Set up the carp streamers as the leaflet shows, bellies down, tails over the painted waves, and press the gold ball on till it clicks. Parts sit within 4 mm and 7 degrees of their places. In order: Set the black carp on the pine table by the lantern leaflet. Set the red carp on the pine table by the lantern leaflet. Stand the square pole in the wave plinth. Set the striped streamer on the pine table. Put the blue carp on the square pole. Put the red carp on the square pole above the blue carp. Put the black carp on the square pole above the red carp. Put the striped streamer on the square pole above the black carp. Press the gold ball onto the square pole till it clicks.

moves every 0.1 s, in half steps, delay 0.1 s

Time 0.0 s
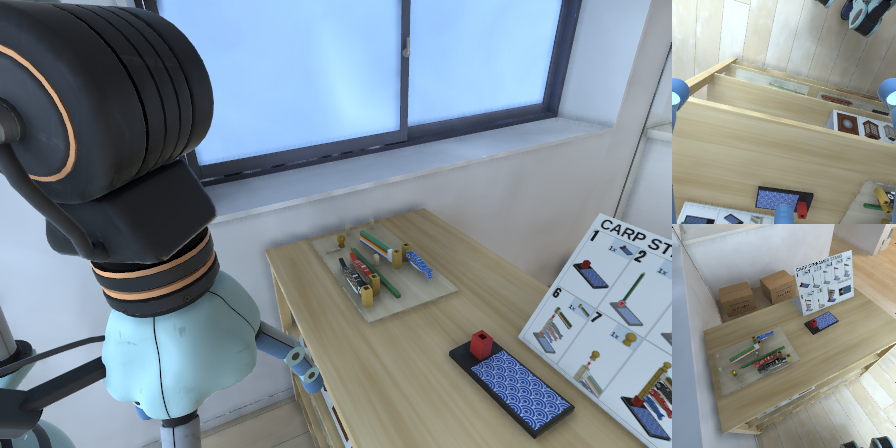C529 R470573292500600500489500599142t500418647i571541647m429541647e389493314

hold
B501501501
B503504502
B505509504
B508513506
B511517508
B513521510
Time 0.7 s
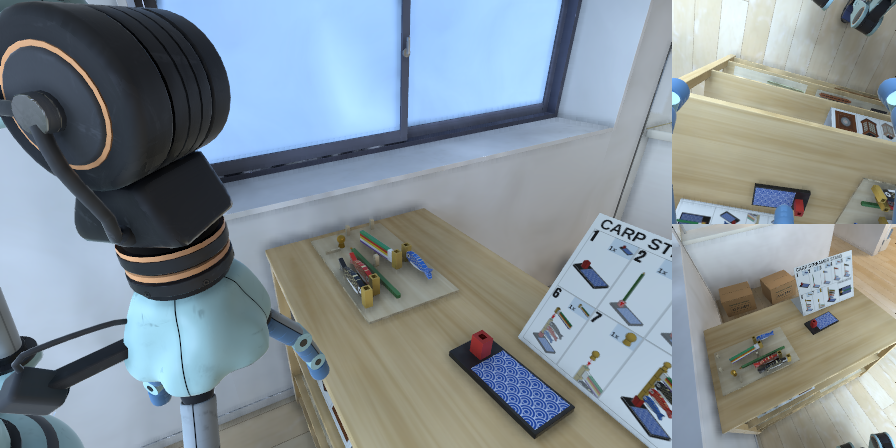C529 R472573297500600500487500599142t500418647i571541647m429541647e391493318

B515524513
B517528514
B519530515
B520533516
B521535518
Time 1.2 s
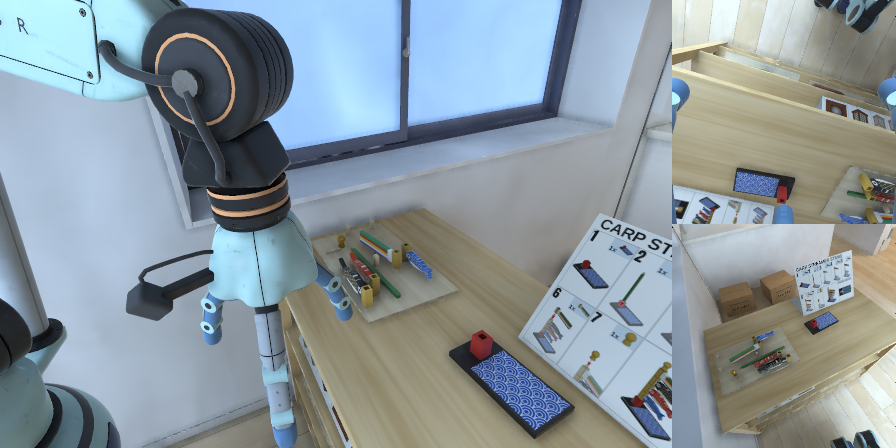C529 R480573316500600500483500599142t500418647i571541647m429541647e397493333

B523538519
B523538519
B523538519
B524538519
B524538519
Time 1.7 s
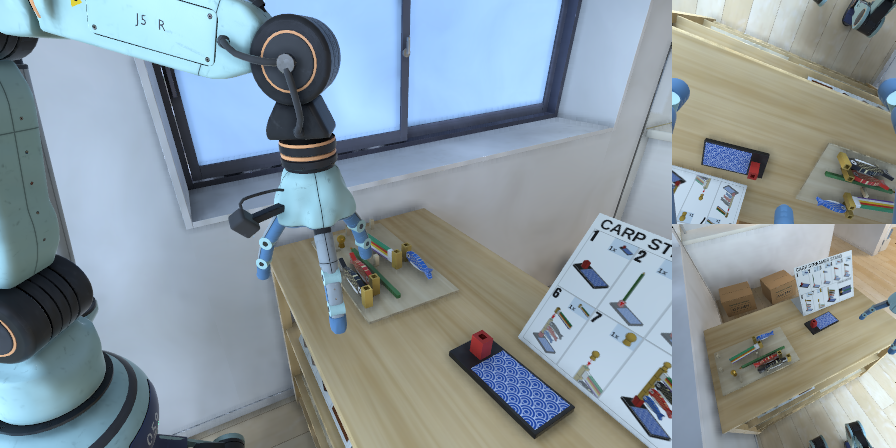C529 R489573345500600499476500597142t500418647i571541647m429541647e405493356

B523538519
B522536518
B521535517
B520533516
B519530515
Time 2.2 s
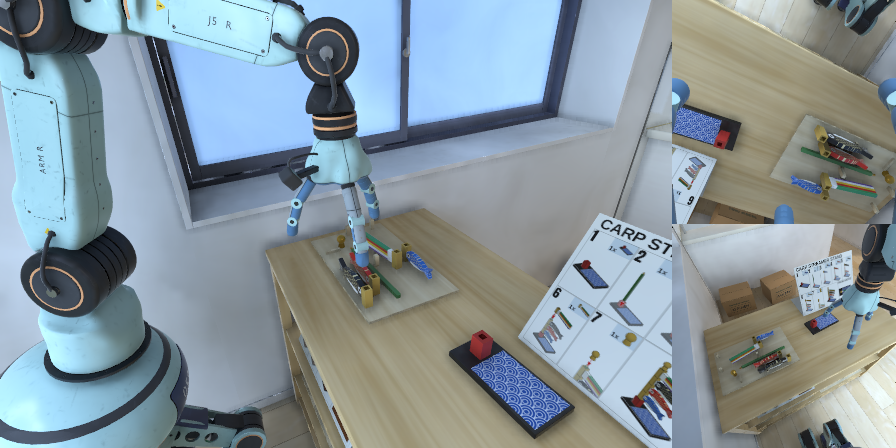C529 R495573371500600499470500595142t500418647i571541647m429541647e412493379

B516526513
B514523512
B512520510
B510516508
B507512506
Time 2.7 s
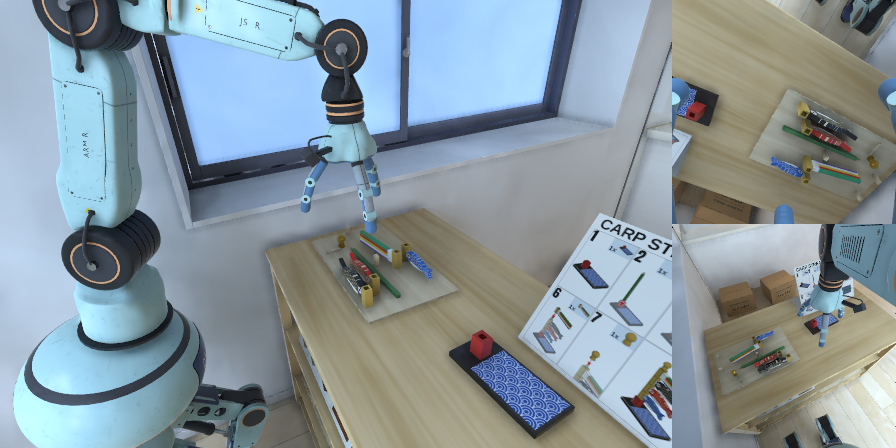C529 R499573393500600499465500594142t500418647i571541647m429541647e415493396

B504507504
hold
hold
hold
hold
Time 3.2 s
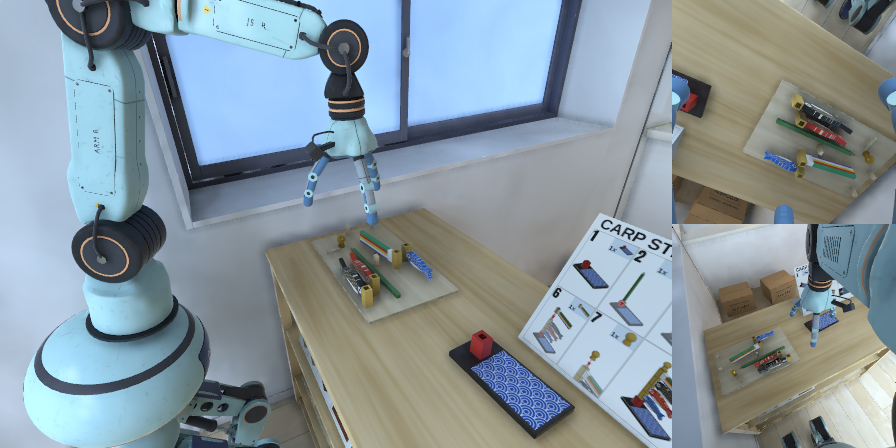C529 R500573400500600499464500593142t500418647i571541647m429541647e416493400

hold
R503506501502508504500
R503512503504518509500
R508524508506528515500
R511534511508534518500
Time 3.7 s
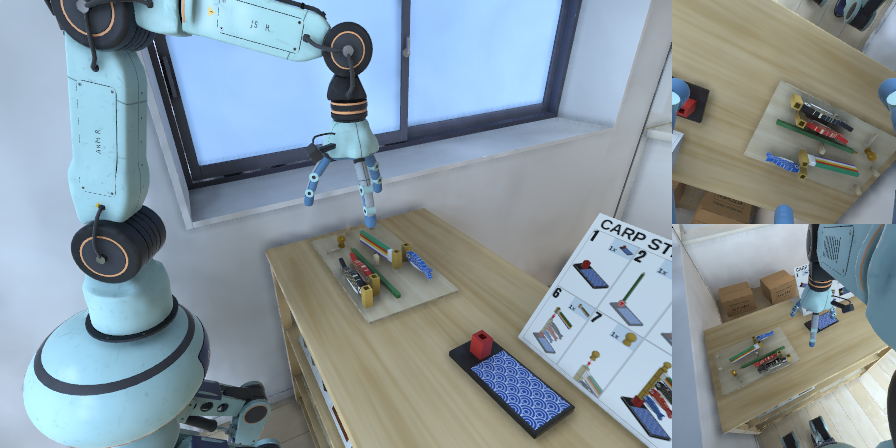C529 R500574400497600501470498595142t500418647i571541647m429541647e418493400

R514546513509540522500
R515554515510546524500
R518560516512548523500
R518562516512548523500
R519564518510548524500
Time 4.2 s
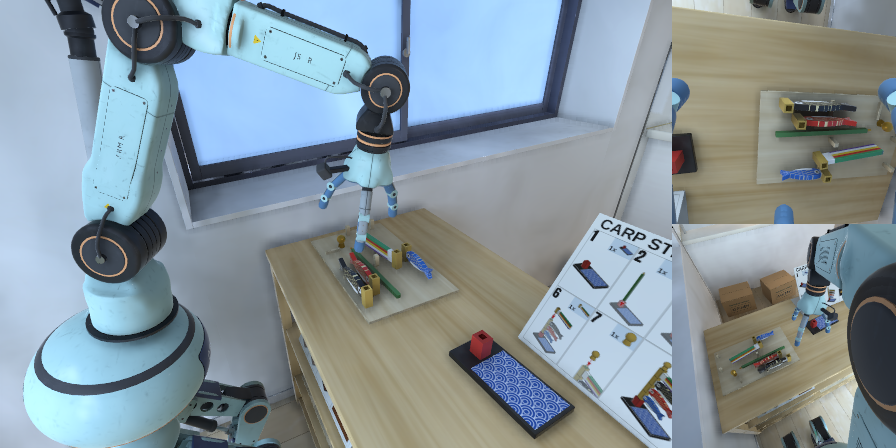C529 R503587405479597514510487599142t500418647i571541647m429541647e434499399

R517566519510548524500
R517568519513548525500
R517568519512548523500
R517570519512548523500
R515570520512548523500
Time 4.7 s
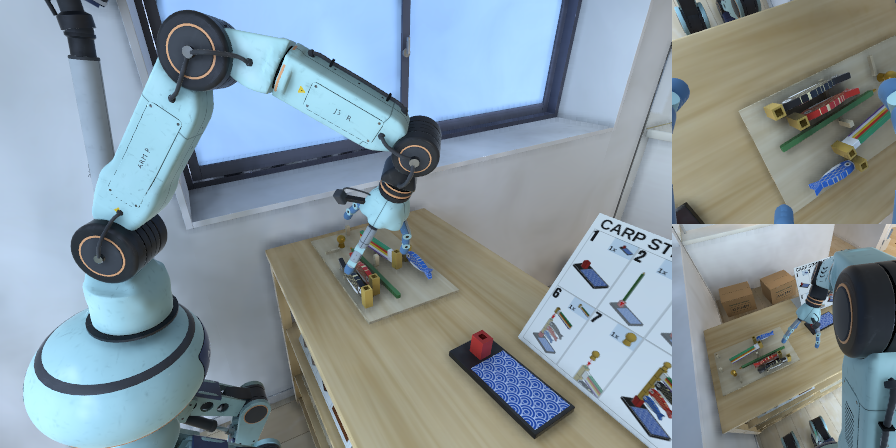C529 R508604410469588536555486582142t500418647i571541647m429541647e451510396

R515570520512548523500
R512568519510546524500
R509562516509542520500
R506554515509534516500
R503544512507526512500
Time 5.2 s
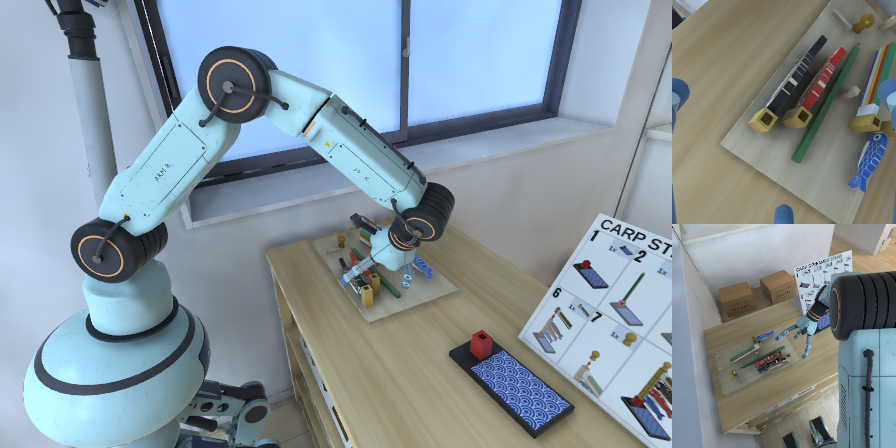C529 R512622416471577557586496551142t500418647i571541647m429541647e463521392

R501534508503518507500
R500520504
hold
hold
hold
